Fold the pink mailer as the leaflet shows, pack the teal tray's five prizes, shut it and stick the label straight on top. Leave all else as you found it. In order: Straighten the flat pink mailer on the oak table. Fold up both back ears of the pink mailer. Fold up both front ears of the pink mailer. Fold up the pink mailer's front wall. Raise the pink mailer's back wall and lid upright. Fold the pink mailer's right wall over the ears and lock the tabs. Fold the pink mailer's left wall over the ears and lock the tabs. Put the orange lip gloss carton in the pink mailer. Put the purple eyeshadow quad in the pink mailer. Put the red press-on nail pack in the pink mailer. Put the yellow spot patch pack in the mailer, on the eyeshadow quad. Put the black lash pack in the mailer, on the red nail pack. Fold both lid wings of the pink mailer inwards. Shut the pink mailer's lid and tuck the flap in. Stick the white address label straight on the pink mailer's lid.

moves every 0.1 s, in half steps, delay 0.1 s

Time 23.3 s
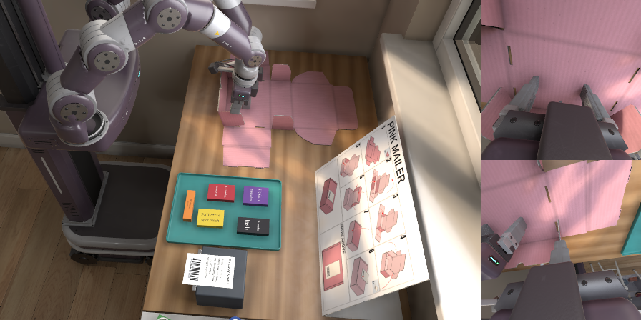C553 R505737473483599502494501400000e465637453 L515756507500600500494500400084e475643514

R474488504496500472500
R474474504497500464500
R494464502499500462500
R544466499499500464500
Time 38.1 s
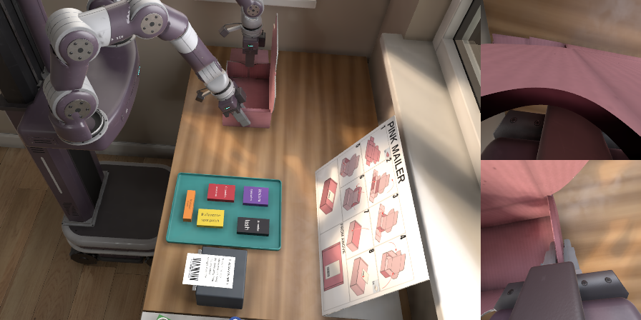C553 R515751477550586497496499400014e452644458 L517742531501600500494500400000e470633529

R498510494496502502493
R498508496496500500493
hold
hold
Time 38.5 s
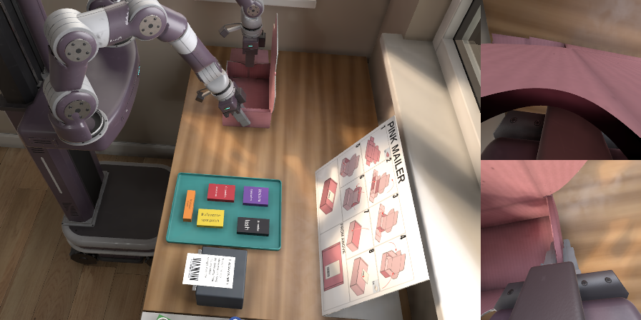C553 R515751476550587498496500400013e452645458 L517742531501600500494500400000e470633529

R498508496
hold
hold
hold
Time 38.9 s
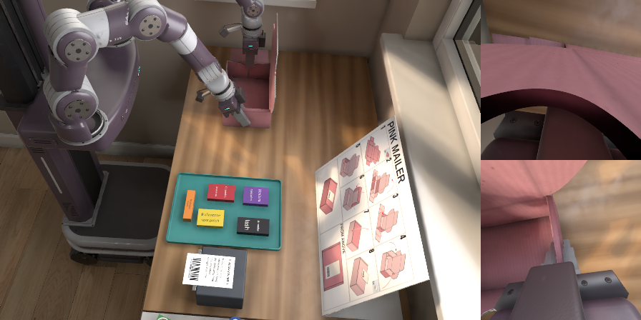C553 R515751476550587498497500400013e452645458 L517742531501600500494500400000e470633529

R498510496496502500508
R498512496
R498516496
R498520496496500502508
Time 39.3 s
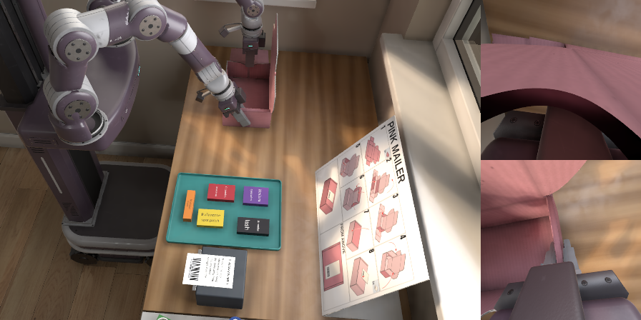C553 R515751476550586497496499400014e452645458 L517742531501600500494500400000e470633529

R500524496
R500524496
R500524496
R502526496
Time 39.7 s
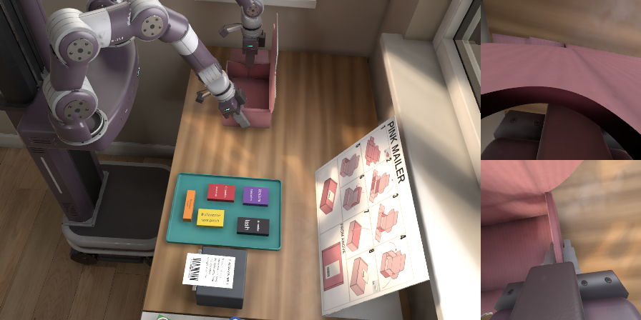C553 R515753476549587497496499400015e453646459 L517742531501600500494500400000e470633529

R502526496
R502524496496500496500
hold
hold
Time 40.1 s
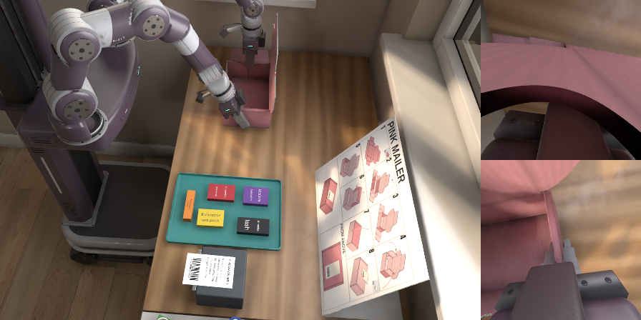C553 R515753476548588497496499400014e453646459 L517742531501600500494500400000e470633529

R502524496
R502526496
hold
R502526496
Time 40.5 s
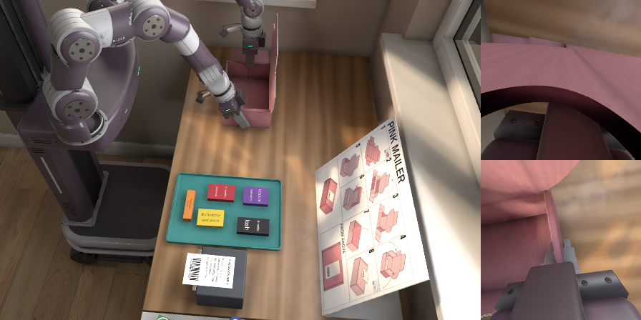C553 R514753476548588497496499400014e454646459 L517742531501600500494500400000e470633529

hold
hold
R504526496496500492500
R506526496496500488500
R508526496496500486500
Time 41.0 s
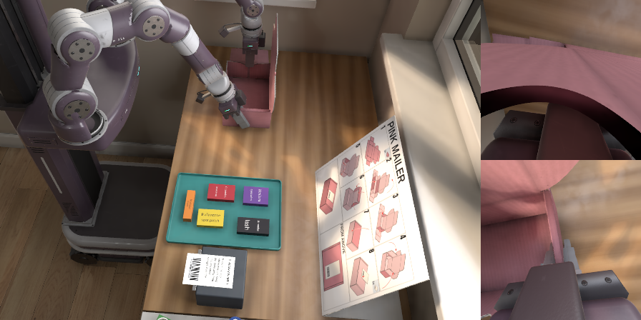C553 R515753476548588497496499400014e454646459 L517742531501600500494500400000e470633529

R508528496494500486500
R508528496494500486500
hold
hold
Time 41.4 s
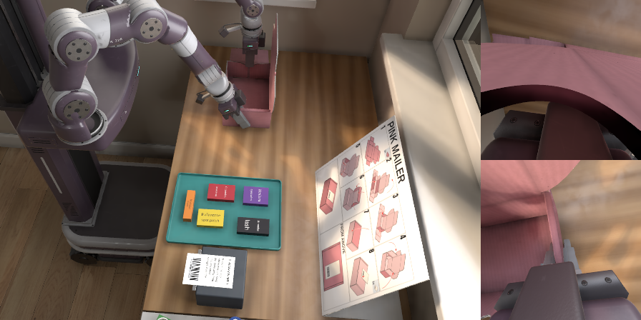C553 R515753476551586497496500400014e452647458 L517742531501600500494500400000e470633529

R506528496494500490505 L496506500
L496504500
hold
hold
hold
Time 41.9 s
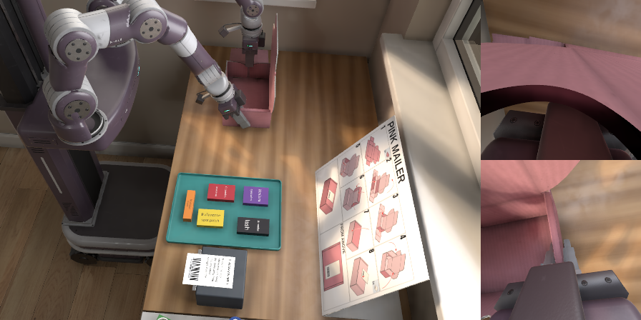C553 R515753476551586498496500400014e452647458 L517742531501600500494500400000e470633529

hold
hold
hold
R506530496492500490508
R506530496488500490500
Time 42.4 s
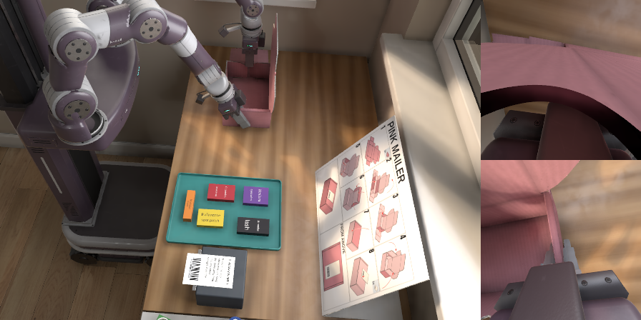C553 R515753476551586498496500400014e452647458 L517742531501600500494500400000e470633529

R506528496486500490500
R504528496484500492508
R504528498484500492500
R504528500484502492500
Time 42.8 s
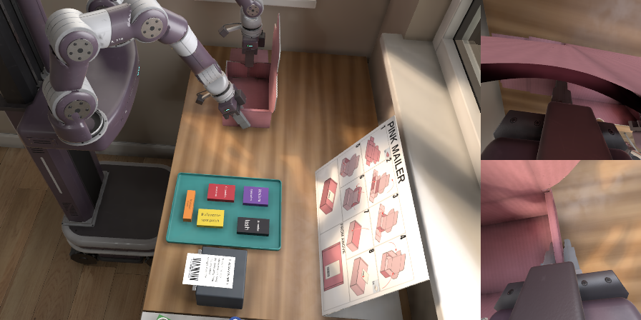C553 R515753476551586494497495400016e452647460 L517742531501600500494500400000e470633529

R504528500486502492508
hold
hold
R504528500490504492508
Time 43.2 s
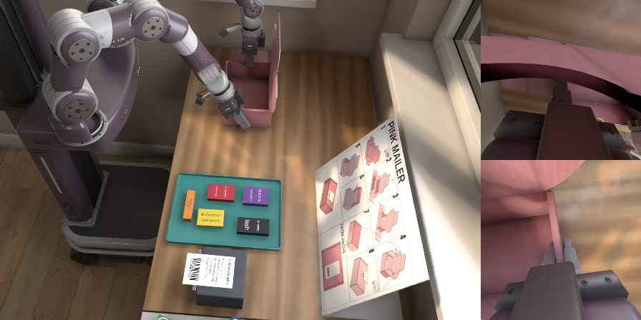C553 R515753476551586493498493400017e453647460 L517742531501600500494501400000e470633529

R502522500492504494505
R498512500498502498500
R498502498504500500500 L500498502
R500492494510502498506 L498484502
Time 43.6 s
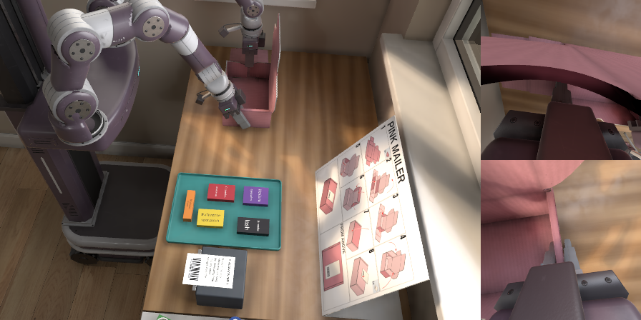C553 R515753476550586494498494400016e453647460 L517742531500600500494500400000e470633529

R502488492510500496490 L498478500
L496484498
hold
hold
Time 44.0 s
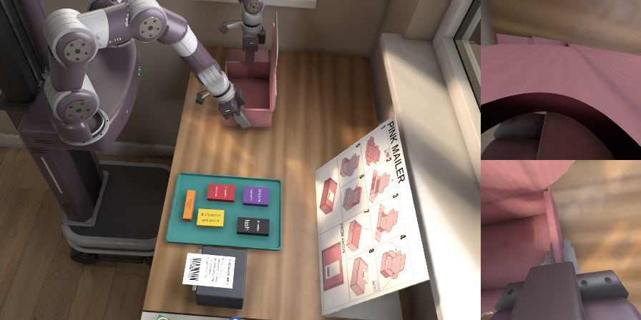C553 R515752475550587499497500400013e451645457 L517739531500600500494500400000e468631529

R500500494500502500500 L508500504502500498500
R500498486 L522496508506500494500
R505498462 L532498512508500492500
R511498424 L534504514508500492500
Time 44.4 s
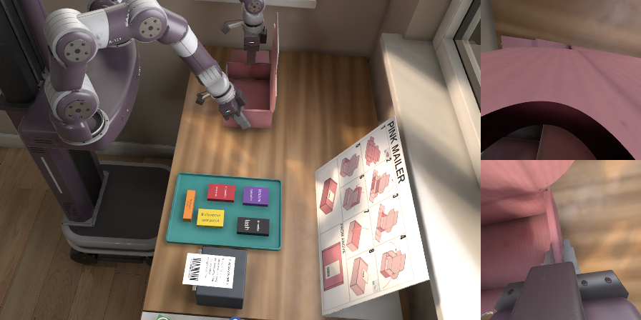C553 R515752474550587498497500400013e451645456 L519739532502600502494502400000e469632529

R515498398500502500500 L528514512510502492500
R516498388 L518524508510502490500
R516498388 L508534504510500490500
R516498388500504498500 L504536502510500490500
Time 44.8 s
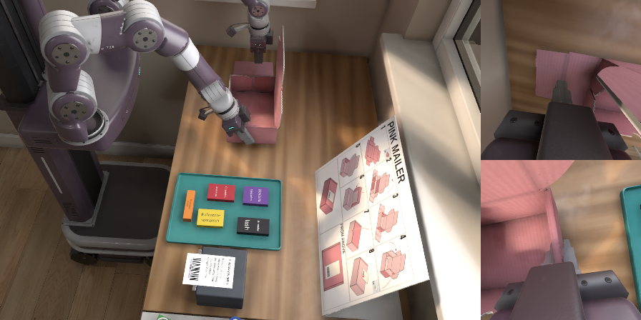C553 R519752453549587498496500400013e452645442 L525742535508599509494510401000e472636528

R513498408 L500538500510500492500
R509498440 L500538502510500492500
R502504472 L500536502506500492500
R500510492 L498530502
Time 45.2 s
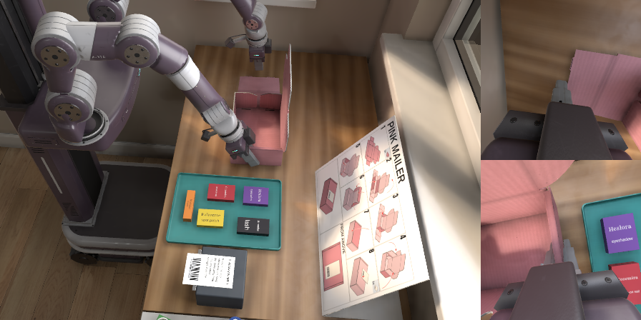C553 R521752437550587498495500400013e452646435 L526750535513598515495516401000e474639526

R498510498 L496526500
R498506500 L498522500
L500516500
L500510500
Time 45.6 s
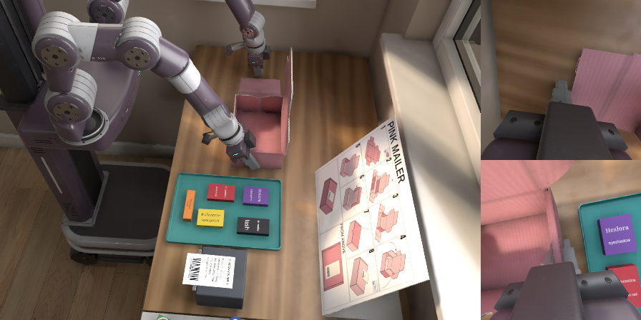C553 R522753436549587498495500400013e452647435 L526756536515598516495517402000e476643526

L498508500
hold
hold
hold
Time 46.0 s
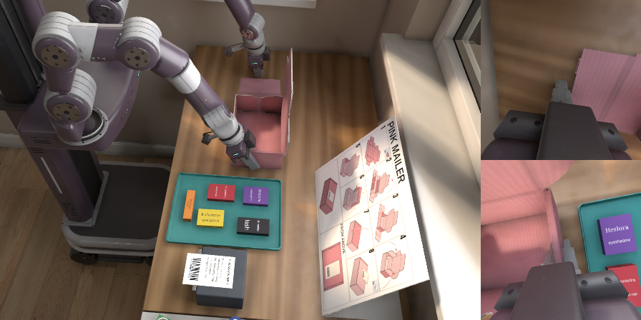C553 R521753436550587498495500400013e453647435 L526756536515598516495517402000e476644526

hold
L498508500502500500500
hold
hold
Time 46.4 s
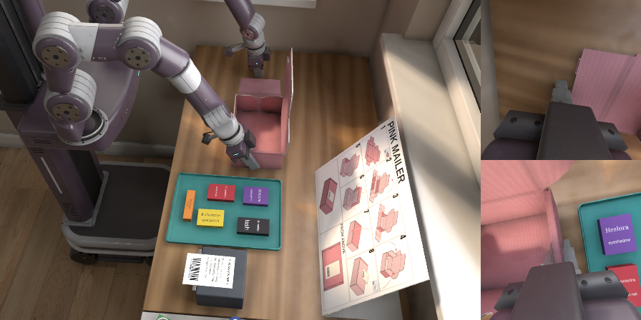C553 R521753436549587498495500400013e453647435 L526756536515597517495518402000e476644526

R498508500500500502500 L502504492500502500500
R498508500500500504500 L506502484
R500508500 L506502472498502500500
R500506500 L502500468
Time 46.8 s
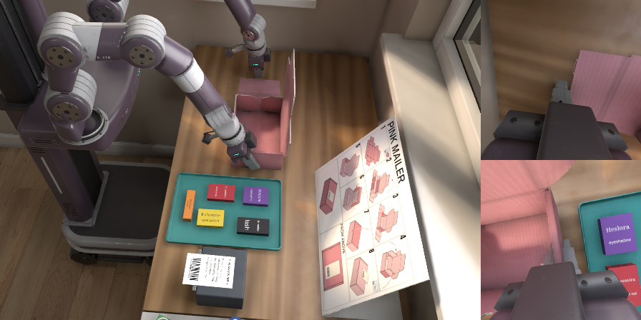C553 R521753436547588498495500400013e455646435 L527756534515597517494518402000e477644525

L498494476
L498484484
L498472488502500498500
L496464488506500498500
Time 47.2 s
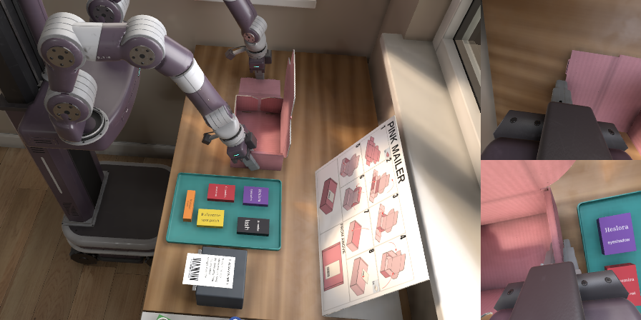C553 R521753435547588498494500400013e455645435 L527754531515597517494519402000e476644523

L496458480508500500500
L496456472506500500500
L497456464494500500500
L495462456482500502500
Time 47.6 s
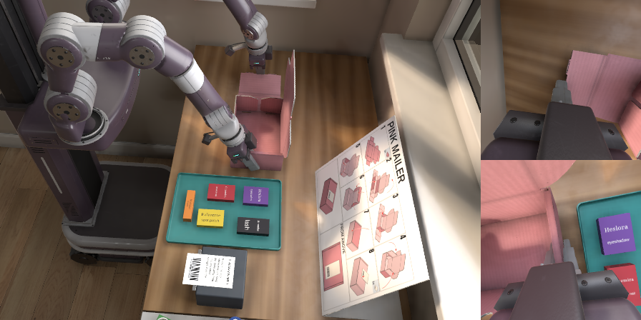C553 R521753435547588498494500400013e455645434 L527746527516596523494525403000e473639519

L493474448466500504500
L493486440452500503500
L493502436444500503500
L497506440444500503500
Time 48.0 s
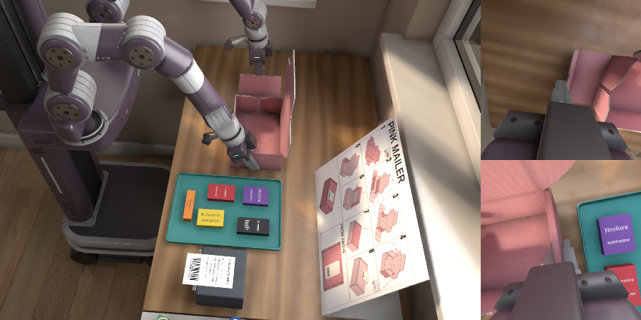C553 R521753435547588498495500400013e455646435 L526741515513599494494494400000e470634522

L499504462462500501500
L500500484
hold
R500506504
